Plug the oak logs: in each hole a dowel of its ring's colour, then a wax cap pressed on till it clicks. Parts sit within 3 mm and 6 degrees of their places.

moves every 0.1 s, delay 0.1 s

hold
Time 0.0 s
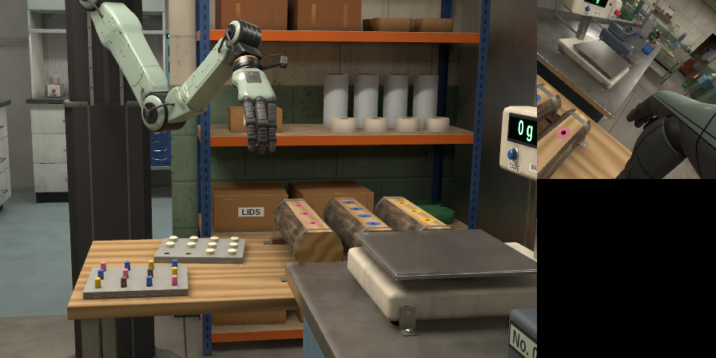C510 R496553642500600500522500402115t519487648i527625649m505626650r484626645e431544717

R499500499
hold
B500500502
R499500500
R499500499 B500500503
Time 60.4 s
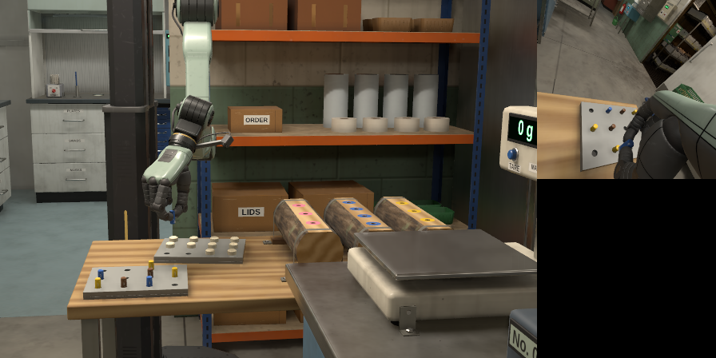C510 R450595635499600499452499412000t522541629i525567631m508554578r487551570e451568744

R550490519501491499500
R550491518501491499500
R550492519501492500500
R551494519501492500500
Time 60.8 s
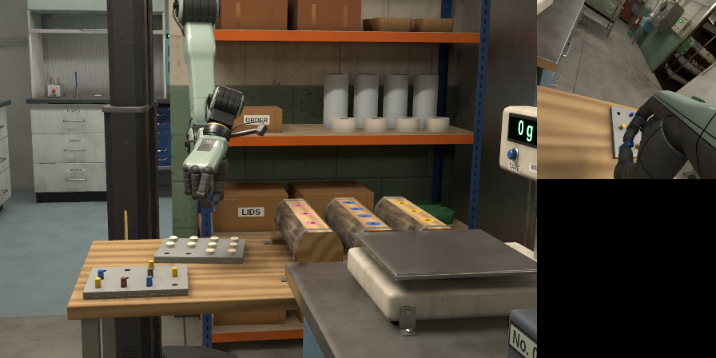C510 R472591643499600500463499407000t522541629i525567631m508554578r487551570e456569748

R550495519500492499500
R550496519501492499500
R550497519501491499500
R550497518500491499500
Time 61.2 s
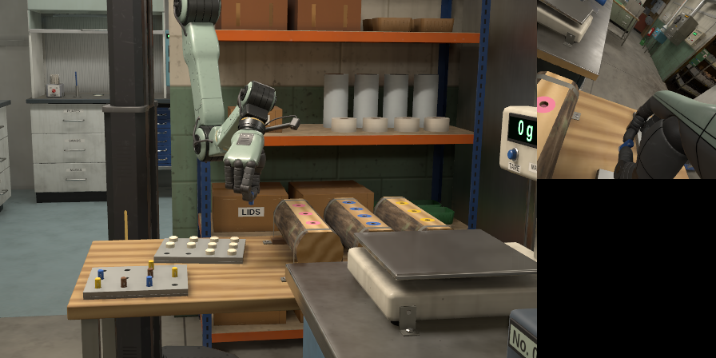C510 R494589651499600500475500403000t522541629i525567631m508554578r487551570e462569750

R550498518500492499500
R550498519501492500500
R550499519501492500500
R550499518500492499500
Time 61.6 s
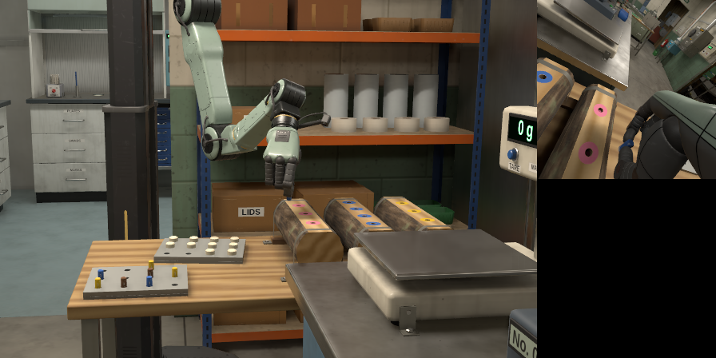C510 R517588659499600500487500401000t522541629i525567631m508554578r487551570e468568751

R549500519500492499500
R549500519501492499500
R549500518501492499500
R549504518500495499500
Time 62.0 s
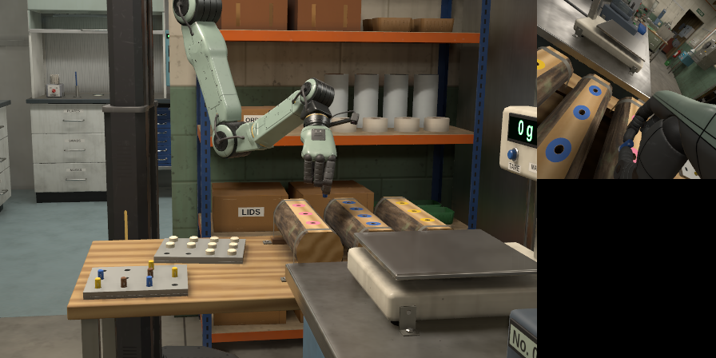C510 R539588668499600500499500400000t522541629i525567631m508554578r487551570e477566751

R545508517
R531512512
R517514507
R506509502
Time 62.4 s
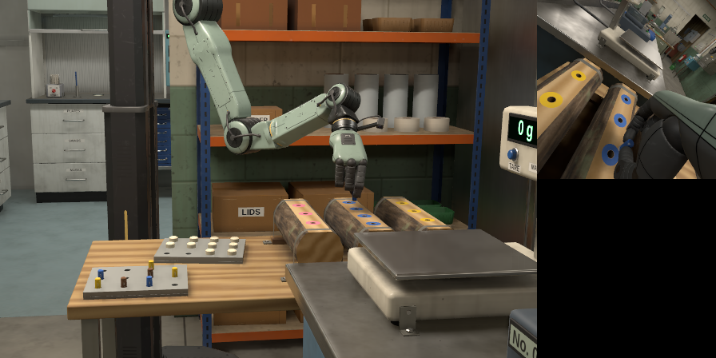C510 R553593673499600500501500400000t522541629i525567631m508554578r487551570e483564751

R501503500
hold
hold
R500503501498500500500
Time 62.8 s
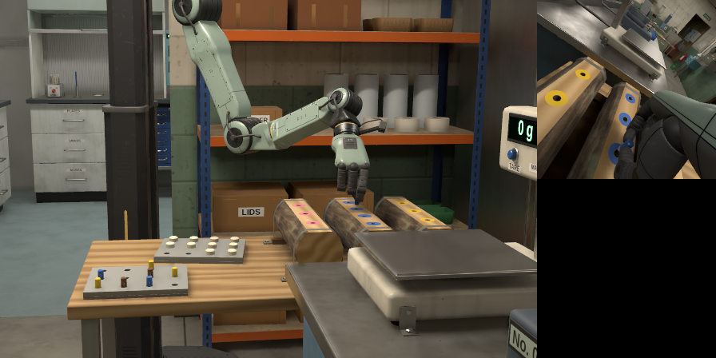C510 R554594673500600500501500400000t522541629i525567631m508554578r487551570e483564751

R499505503496500500500
R499506502
R500505501
R500505500
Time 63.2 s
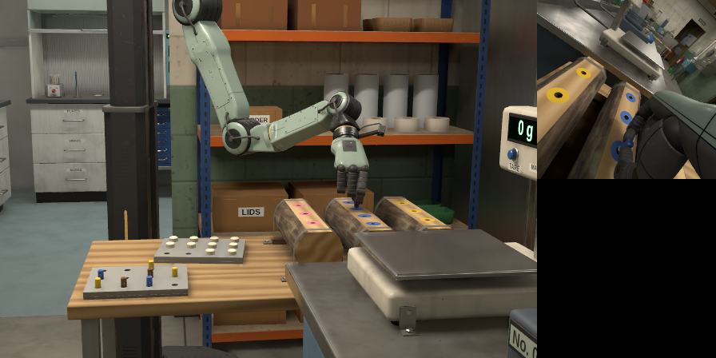C510 R554596674500600496501496400000t522541629i525567631m508554578r487551570e481565753

R500506500
R500507500
R500506500
hold
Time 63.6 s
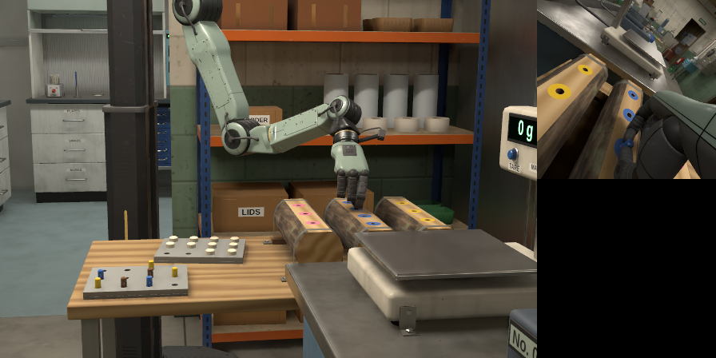C510 R554599674500600496501496400000t522541629i525567631m508554578r487551570e481565754

hold
R500500500
hold
Rt501503499
R500501500t500501500i500499500
Rt500499500i500501500
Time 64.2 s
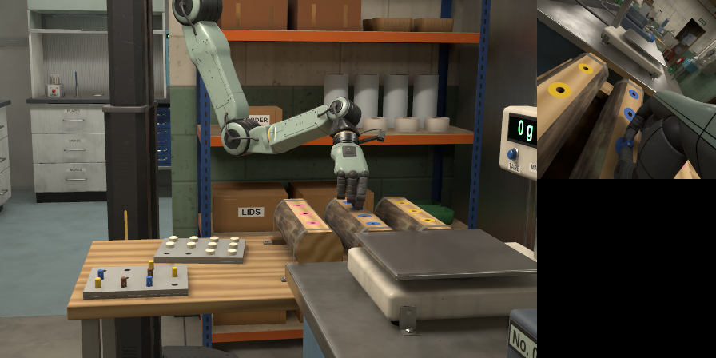C510 R554599674500600496501496400001t522540629i525567631m508554578r487551570e481565754

hold
Rt500499500i500501500
Ri500502500
Rt500497499i499504500
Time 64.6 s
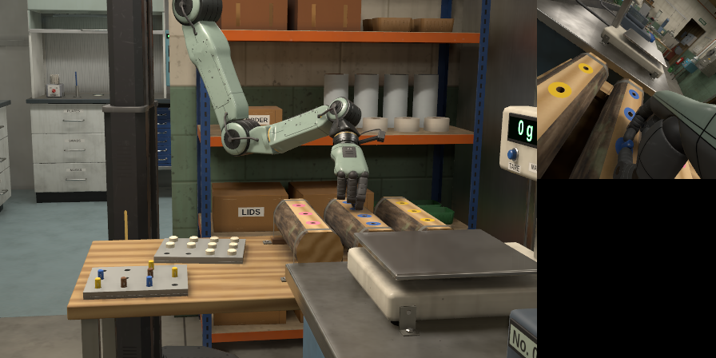C510 R554600674500600496501496400003t522539629i525568631m508554578r487551570e481566754

R500499500t500492501i499510500m500499503r500499503
R500497500t500491501i498514499m500499507r500498506
R499488499t500495500i498510499m500500507r500498507
R496479498t500500499i499503500m500500507r500499506
